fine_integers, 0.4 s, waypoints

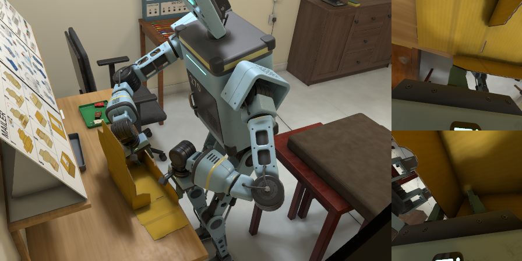R 343 4 850, -41 -8 -91, 91 -4 -41, 51. L 297 264 871, 1 -3 -100, 10 -99 4, 0. Base. Camera 685 1110 1883, -37 -71 -61, -90 43 5
34305,446,85034,-20463,-19963,5250,5127,29709,26356,87099,31021,1569,190,0,0,0,0

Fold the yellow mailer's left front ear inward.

33981,174,83691,-19825,-19512,6049,5129,34388,26327,85693,31016,1571,155,0,-1,0,0
